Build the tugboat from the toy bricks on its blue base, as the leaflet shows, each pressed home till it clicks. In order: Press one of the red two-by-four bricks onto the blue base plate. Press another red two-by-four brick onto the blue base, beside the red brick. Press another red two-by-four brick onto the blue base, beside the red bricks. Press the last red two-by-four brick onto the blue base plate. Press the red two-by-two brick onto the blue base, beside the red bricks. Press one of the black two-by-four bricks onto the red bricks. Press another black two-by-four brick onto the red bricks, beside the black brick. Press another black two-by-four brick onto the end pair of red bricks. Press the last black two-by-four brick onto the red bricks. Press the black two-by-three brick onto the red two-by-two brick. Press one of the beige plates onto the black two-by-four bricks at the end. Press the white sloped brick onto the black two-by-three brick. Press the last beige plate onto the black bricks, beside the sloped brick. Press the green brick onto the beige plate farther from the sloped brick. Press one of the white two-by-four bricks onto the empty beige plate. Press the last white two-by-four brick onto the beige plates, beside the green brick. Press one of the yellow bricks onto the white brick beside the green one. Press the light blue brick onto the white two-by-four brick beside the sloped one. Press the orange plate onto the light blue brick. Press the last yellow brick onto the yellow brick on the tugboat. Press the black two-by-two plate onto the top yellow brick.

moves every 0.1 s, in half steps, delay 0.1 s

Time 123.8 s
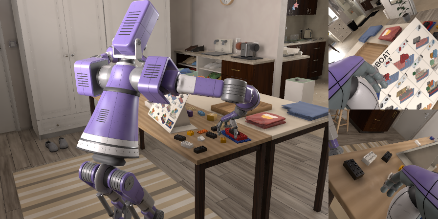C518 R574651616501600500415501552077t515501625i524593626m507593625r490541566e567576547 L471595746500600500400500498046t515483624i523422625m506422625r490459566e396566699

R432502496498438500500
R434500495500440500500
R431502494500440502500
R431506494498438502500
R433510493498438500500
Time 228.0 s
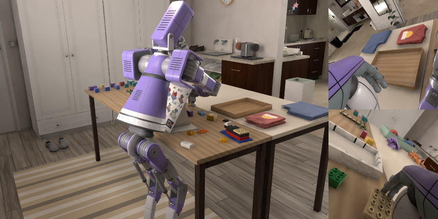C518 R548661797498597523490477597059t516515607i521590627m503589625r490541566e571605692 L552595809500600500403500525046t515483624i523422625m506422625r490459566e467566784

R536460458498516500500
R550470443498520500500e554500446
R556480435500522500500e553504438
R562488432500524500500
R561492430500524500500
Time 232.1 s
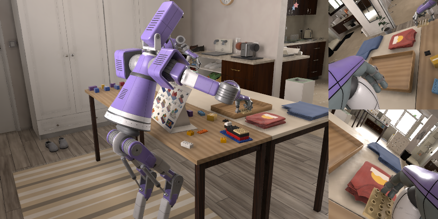C518 R615644689521597510588477542059t516515607i521590627m503589625r490541566e563592600 L551595806500600500408500539046t515483624i523422625m506422625r490459566e464566794

B485531468
B488526473
B490520479
B493513486
B497506493
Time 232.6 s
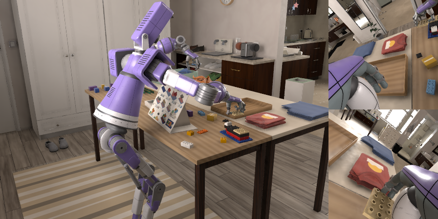C518 R602644682522597508591477533059t516515607i521590627m503589625r490541566e544592598 L551595804500600500412500548046t515483624i523422625m506422625r490459566e463566800

hold
hold
hold
hold
R496502493 L488518500500504500500
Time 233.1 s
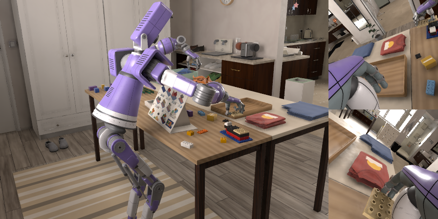C518 R602645681522597508592477533059t516515607i521590627m503589625r490541566e543592598 L551595803500600500413500549046t515483624i523422625m506422625r490459566e463566800

R495506485500498500500 L477538499500510500500
R490510473 L465564499500522500500
R486514464498496498500 L455580499500532500500
R484520452498494498500 L447598499500542500500
R484526450500494498500 L440604498500546500500e472542504
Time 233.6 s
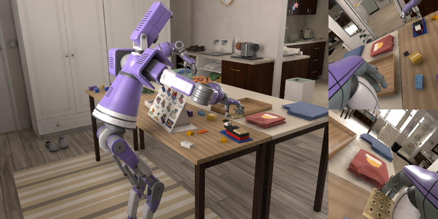C518 R600647674522597507591477535059t516515607i521590627m503589625r490541566e539588592 L543610803500600500423500564046t515483624i523422625m506422625r490459566e456575802

R486532452500494498500 L436612497500550500500e474542501
R488536464498494498500 L438610498500548500500e484542499
R493538477498496500500 L436618499498550502500e491544496
R498530492 L441612500500550502500
R500518498 L451608498500546500500
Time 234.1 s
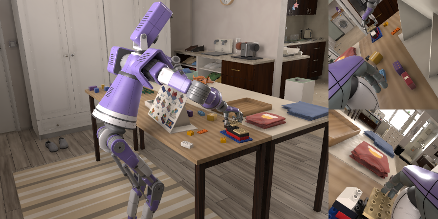C518 R597656665523597507589476539059t516515607i521590627m503589625r490541566e535586587 L526640802500600500459500591046t515483624i523422625m506422625r490459566e451586802

L461596498500538500500
L475580499500526502500
L490560500500512502500
L500532500500504500500
L500510500
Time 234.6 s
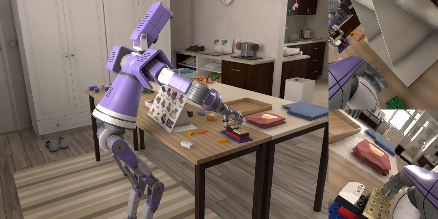C518 R597657665523597507589476539059t516515607i521590627m503589625r490541566e536587588 L519661802500600499482501598046t515483624i523422625m506422625r490459566e455594799

L500500500
hold
hold
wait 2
R500504502
R501510504498498498500
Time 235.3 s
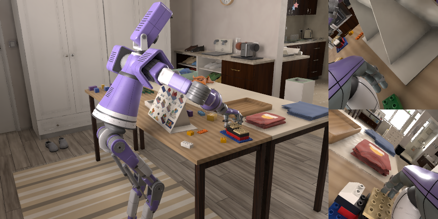C518 R597657665523597507589476539059t516515607i521590627m503589625r490541566e536587588 L519661802500600500483500598046t515483624i523422625m506422625r490459566e455594799

R501512504
R500510500
R500506498
R500504498
hold
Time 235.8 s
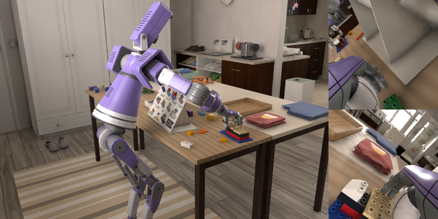C518 R597660665523597506588476540059t516515607i521590627m503589625r490541566e536588588 L519661802500600500483500598046t515483624i523422625m506422625r490459566e455594799

R502502500
hold
R500502500
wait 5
Ri500499500
hold
hold
Ri500505500m500511500
Ri500506500m500516499
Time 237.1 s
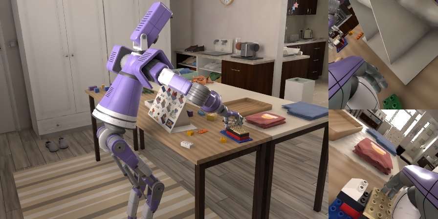C518 R597660665523597506588476540060t516515607i522591627m503591626r490541566e536589588 L519661802500600500483500598046t515483624i523422625m506422625r490459566e455594799

Ri500506500m500516499
Rm500502500
Rm500494501
hold
Ri500499500m500496500
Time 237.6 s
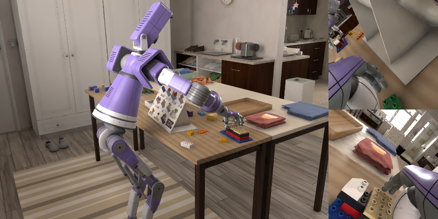C518 R597660665523597506588476540067t516516607i522597627m503599626r490541566e536589588 L519661802500600500483500598046t515483624i523422625m506422625r490459566e455594799

hold
Rm500499500
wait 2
R500492500
R500480500
R500472500
R500472498500500502500i500501499
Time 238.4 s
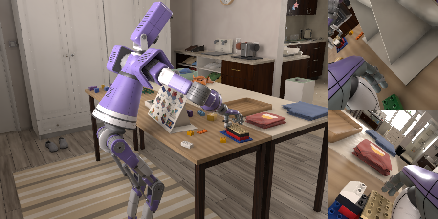C518 R597656665523597506588476540066t516516607i522596627m503597626r490541566e536587588 L519661802500600500483500598046t515483624i523422625m506422625r490459566e455594799

R498476498498500509500
R496480499493502518500
R493488497491502524500
R489494494492502528500
R486498493492502530500
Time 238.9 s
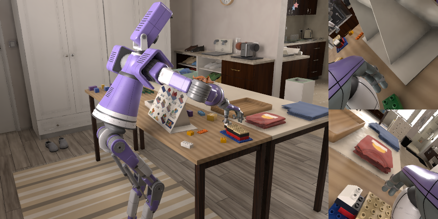C518 R595652664507600501591493540066t516516607i522597626m503597626r490541566e537584588 L519661802500600500483500598046t515483624i523422625m506422625r490459566e455594799

R485500495492500528500
R487504497492500522500
R487508497495500517500
R493516495502500512500
R497526496508502509500
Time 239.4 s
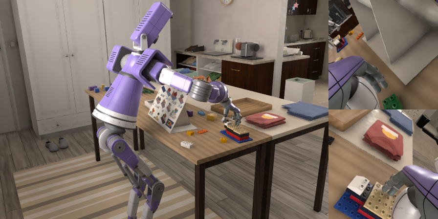C518 R591654663489599497591512540066t516516607i522597626m503597626r490541566e539584590 L519661802500600500483500598046t515483624i523422625m506422625r490459566e455594799

R499534496511502506500i499501500m501501500
R499540494507502507500i499501499m501502500
R495540497490500502500m502504499
R494536499475498499500i499502499m503507500
R496526499i499502500m502510500
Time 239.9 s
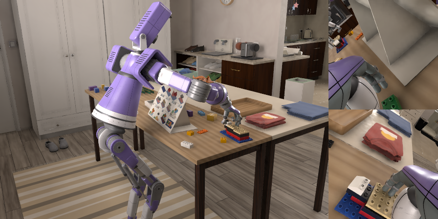C518 R591655663494600499591506540066t516516607i521598624m505595625r490541566e538585590 L519661802500600500483500598046t515483624i523422625m506422625r490459566e455594799

R497514496492500512500i499499501m501510500
R497506495i500494502m500510500
R497500495i501493502m498509500
R497490495i501493502m497508500
R495480495i501493502m496505500
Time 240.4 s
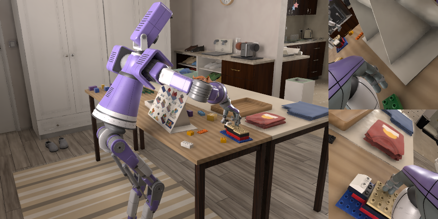C518 R590654662490599496591511540068t516516607i521595626m504603626r490541566e538584589 L519661802500600500483500598046t515483624i523422625m506422625r490459566e455594799

R480482492i501497501m497498500
R464490485i500502499m500494500
R460500482i499505499m502494500
R466508484i499505499
R480522490505502503500m502498500
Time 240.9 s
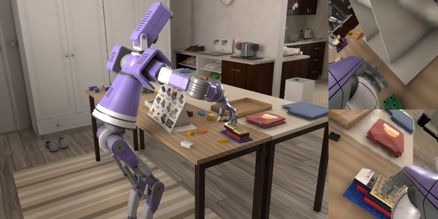C518 R582652659489599495591512540067t516516607i521596626m503598625r490541566e535580585 L519661802500600500483500598046t515483624i523422625m506422625r490459566e455594799

R495534495509502504500m501499500
R499540496512502508500m501499500
R497544496510502508500
R494540499493498504500i500500499m502501503
R490534502476496501500i500503498m502498503e519524521
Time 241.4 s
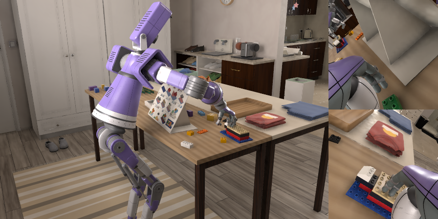C518 R583655659492600502592507540064t516516607i521596626m504593622r490541566e534580584 L519661802500600500483500598046t515483624i523422625m506422625r490459566e455594799

R490524500i500504498m501497503
R491514498494500511500i500505499m501496504
R489506496500500512500m501495504
R489500496i500499501
R489496496m501496503
